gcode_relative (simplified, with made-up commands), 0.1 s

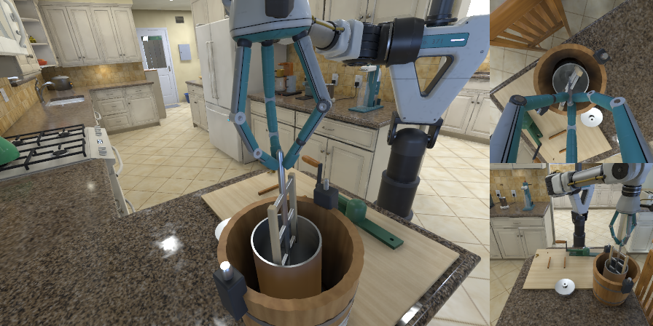R 674 -275 361, -2 7 -100, -8 -99 -6, 5, tips 0 -11 199, 6 4 199, -7 5 199. Base. Camera 950 -191 497, -81 -39 -43, -41 91 -6

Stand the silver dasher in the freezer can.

G91 G1 X-0.3 Y1.3 Z-13.2 A0.0 B0.0 C0.0 S0.0
